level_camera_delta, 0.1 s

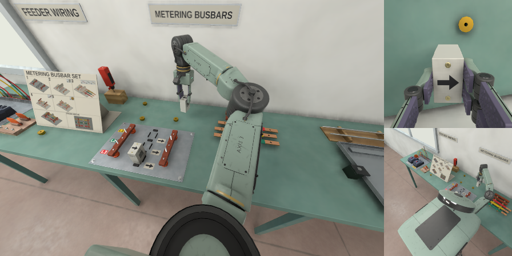R -38 375 601, 0 100 0, -91 0 41, 33. Base. Head 12 45. Camera 500, 0 71 71, 100 0 0

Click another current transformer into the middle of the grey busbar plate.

R486471482500548501487
